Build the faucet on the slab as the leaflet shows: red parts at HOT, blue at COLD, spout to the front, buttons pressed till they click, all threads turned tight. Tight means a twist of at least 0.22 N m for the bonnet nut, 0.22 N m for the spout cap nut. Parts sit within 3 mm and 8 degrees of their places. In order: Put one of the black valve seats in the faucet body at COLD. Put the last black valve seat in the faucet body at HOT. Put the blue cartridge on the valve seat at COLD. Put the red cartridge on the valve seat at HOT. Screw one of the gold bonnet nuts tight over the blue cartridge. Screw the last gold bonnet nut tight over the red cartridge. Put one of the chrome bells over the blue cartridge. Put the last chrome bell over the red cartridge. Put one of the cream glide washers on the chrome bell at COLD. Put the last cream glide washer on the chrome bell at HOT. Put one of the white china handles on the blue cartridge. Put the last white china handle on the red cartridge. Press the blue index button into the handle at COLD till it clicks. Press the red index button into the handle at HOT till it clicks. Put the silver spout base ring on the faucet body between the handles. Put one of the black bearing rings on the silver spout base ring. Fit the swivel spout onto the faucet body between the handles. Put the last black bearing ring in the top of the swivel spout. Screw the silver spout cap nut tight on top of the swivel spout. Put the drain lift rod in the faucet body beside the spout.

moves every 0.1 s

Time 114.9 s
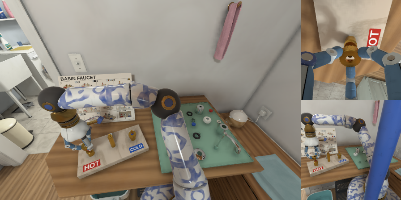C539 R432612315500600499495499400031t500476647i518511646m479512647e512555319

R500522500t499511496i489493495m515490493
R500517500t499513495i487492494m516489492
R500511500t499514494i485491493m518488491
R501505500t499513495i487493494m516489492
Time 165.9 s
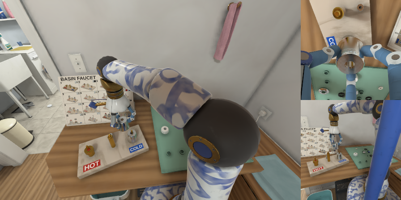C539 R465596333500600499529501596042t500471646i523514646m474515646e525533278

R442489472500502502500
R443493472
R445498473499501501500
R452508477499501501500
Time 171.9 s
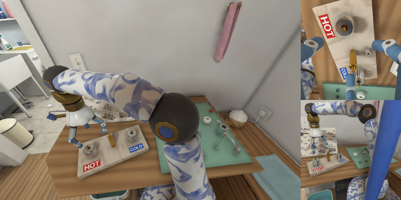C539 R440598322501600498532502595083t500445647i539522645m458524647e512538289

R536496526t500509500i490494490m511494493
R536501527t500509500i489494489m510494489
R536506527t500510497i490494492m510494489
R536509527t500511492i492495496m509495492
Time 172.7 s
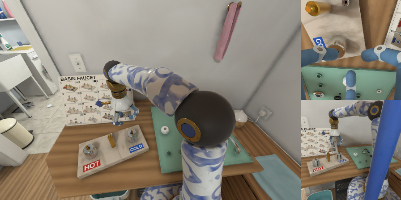C539 R471604345500600498532502595039t500471633i522513632m476514632e524534286

R536510526t500498504i497498499m504498499
R536510527t500493503i500499500m501499500
R536510526t500499499
R536510526t500503497
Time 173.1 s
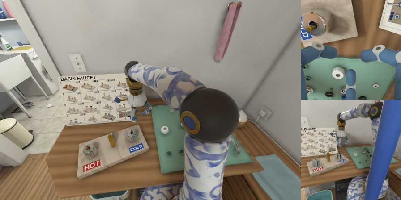C539 R486608357500600498532502595038t500469634i522512632m478512632e527535288

R536510526
R536510527t500503499
R536511527t500503499
R536511526
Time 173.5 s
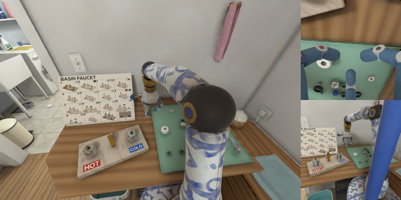C539 R501613369500600498532502595035t500473633i522512632m478512632e530537294

R536510526501500500500t500502500
R537510526
R536510526e513509519
R536511526
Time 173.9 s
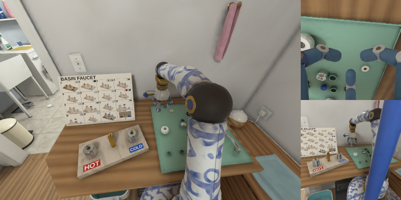C539 R515617379499600498532502595034t500475633i522512632m478512632e534540302

R536512527
R534512526
R532512523
R528511520
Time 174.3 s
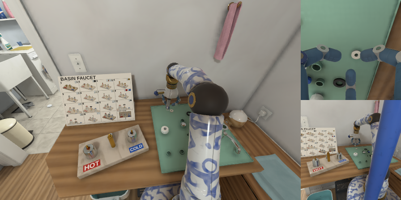C539 R531623391499600498532502595034t500475633i522512632m478512632e539545311

R522511516
R514511511
R507510505501500500500
R502507501
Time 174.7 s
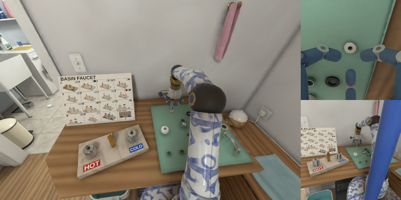C539 R536627395499600499532501595034t500475633i522512632m478512632e542549316

hold
hold
hold
R500507499
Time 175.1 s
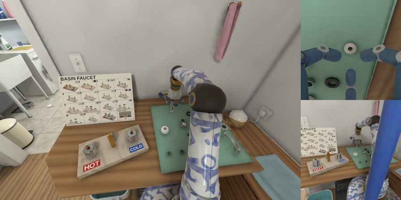C539 R536628395499600499532501595034t500475633i522512632m478512632e542549316

R499515499
R499519499
R500518500
R500514500
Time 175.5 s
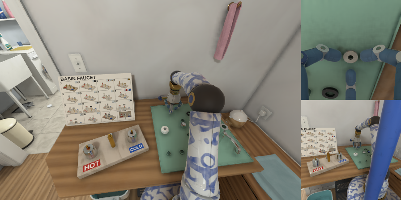C539 R536636395499600499532501595034t500475633i522512632m478512632e542550317

R500509500
R500504500
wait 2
Rt500502500i498499500m502499500
Rt500505500i496498500m504498500
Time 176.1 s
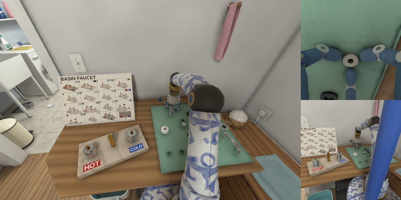C539 R536638395499600499532501595034t500475633i522512632m478512632e542550318

hold
Rt500504500i496498500m504498500
Rt500503500i496498500m504498500
Rt500503500i496498500m504498500
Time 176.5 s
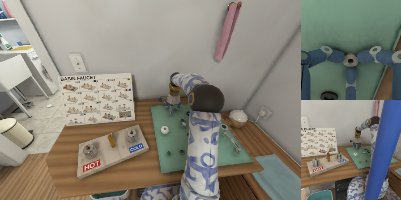C539 R536638395499600499532501595025t500480633i518510632m483510632e542550318

Rt500503500i496498500m504498500
Rt500504500i496498500m504498500
Rt500500499i499499499m501499499
Rt500502498i496498497m504497497
Rt500503497i494497496m506496496
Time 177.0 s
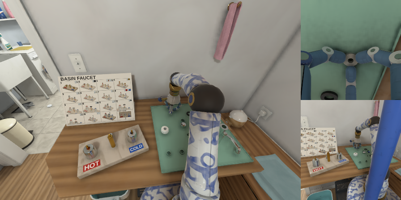C539 R536637395499600499532501595020t500482633i515508633m485509633e542550317

Rm505497496
hold
hold
R498493498
R494485495
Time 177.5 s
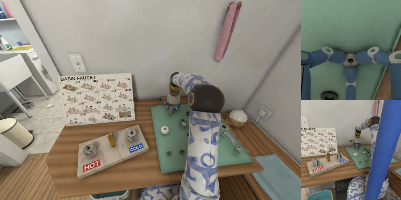C539 R535637395499600499532501595020t500482633i515508633m485509632e542550317

R484480485
R473479474
R465478466
R461480462499500501500
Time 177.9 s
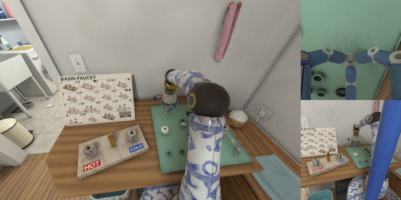C539 R525628385499600500532500595020t500482633i515508633m485509632e537543307

R459481460
R458481460
R458481460
R458482460
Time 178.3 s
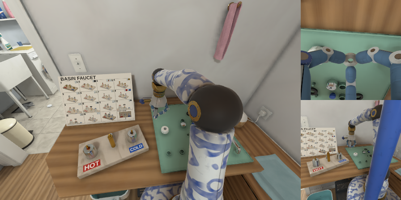C539 R508620367499600500532501595020t500482633i515508633m485509632e532536292

R459482460
R458482460
R458483459
R459485461
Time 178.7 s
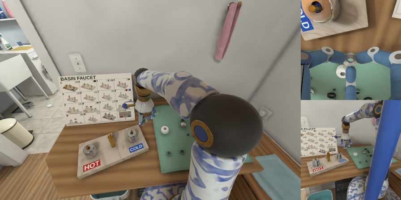C539 R493613352499600500532501595020t500482633i515508633m485509632e529533280

R463488465
R469492471
R480500481
R490506491
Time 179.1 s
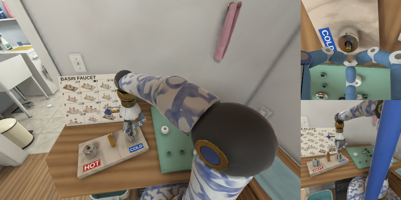C539 R478609337500600499532501595020t500482633i515508633m485509632e528532275

R497505497
R499502499
hold
hold
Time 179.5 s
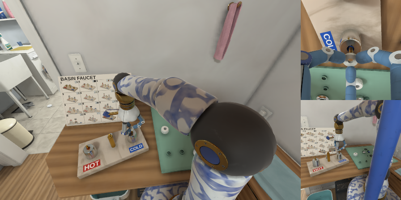C539 R477611336499600499532501595020t500482633i515508633m485509632e528532275

R500503500
R500507500
R500509500
R500509500
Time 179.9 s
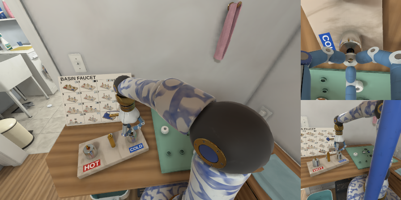C539 R477613336499600499532502595020t500482633i515508633m485509632e528532275

R500510500
R500511500
R500509500
R500507500
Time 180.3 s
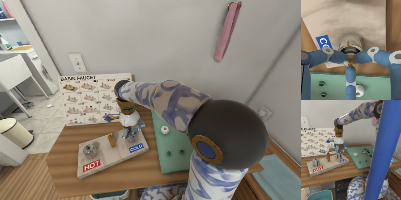C539 R477618336499600499532502595020t500482633i515508633m485509632e528532277

R500504500
hold
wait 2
Rt500502499i497498498m503499499
Rt500501500i499500500m501500500
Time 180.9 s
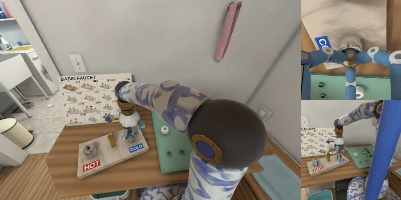C539 R477619336499600499532502595020t500482633i515508633m485509632e528532277

Rt500499500i501501500m499500500
Rt500498500i502501500m498501500
Rt500497500i503501500m497501500
Rt500495500i505503500m496503500
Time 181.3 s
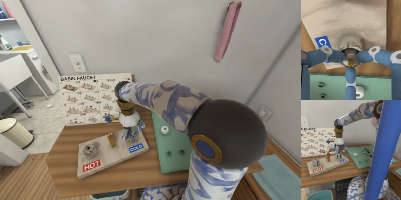C539 R477619336499600499532502595024t500479633i517509633m483510633e528532277

Rm496502500
Rt500498500
Ri501501500
hold
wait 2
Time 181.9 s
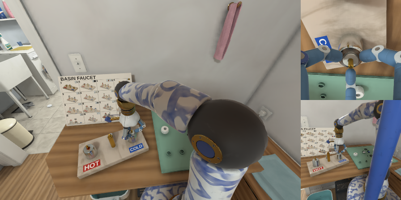C539 R477619336499600499532502595031t500477633i520512633m480511633e528532277

R500491500
R502483501
R514483503500498500500
R528488507500495500500t500501500
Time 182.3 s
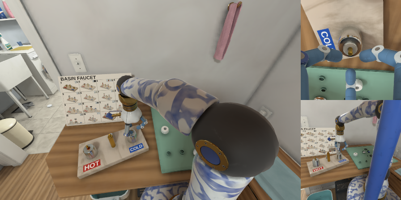C539 R481613337499600499530501595031t500477633i520512633m480511633e529532274

R544493511500492500500t500503498i497498498m503498498
R554498514500489499500t500501500i499499500m501500500
R559501515500487499500t500502499i497499499m503499499
R560502515500486499500t500503499i496498498m504498498
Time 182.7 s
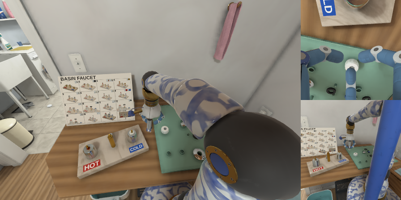C539 R504612343498600499513501599027t500479632i518511632m482511632e531531269

R560503515500485499500t500500501i500500501m500500501
R560503515500485499500
R561504515500484499500t500498501
R561504515500483498500
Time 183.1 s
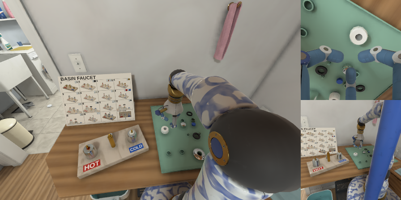C539 R529613350498600499490501600027t500478633i518511633m482511633e534531271

R561504515500482498500
R560503515501482499500
R560503515501483499500
R560504515500483498500
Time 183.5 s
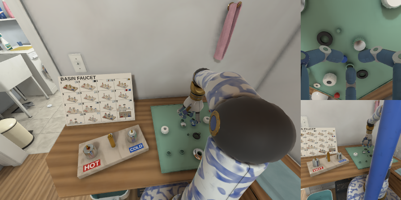C539 R555615357498600499465500594027t500478633i519511633m481511633e537532279

R561504516500483498500
R561504516500484499500e521508527
R561504516500485499500e525510527
R560505515501485499500
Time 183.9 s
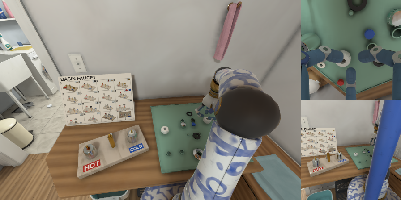C539 R581616364498600499444500583027t500478633i519511633m481511633e546536291

R559507515501486499500
R557509515500487498500
R550513513500489498500
R540516511501492499500
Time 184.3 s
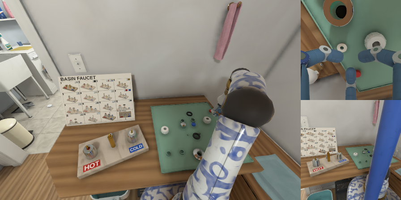C539 R603621370499600499430500571027t500478633i519511633m481511633e558544302

R524516507
R511515504501498499500
R502509501
hold
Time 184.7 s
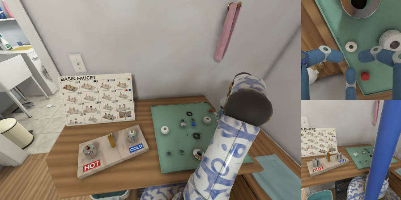C539 R608626371499600500428499569027t500478633i519511633m481511633e562547306

hold
hold
R500509500499503500500
R500518500499506500500
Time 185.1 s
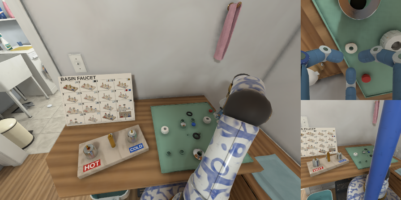C539 R608627371499600500429500571027t500478633i519511633m481511633e562547306

R500523501500507501500
R499522500500506500500
R500518500500504500500
R500512500
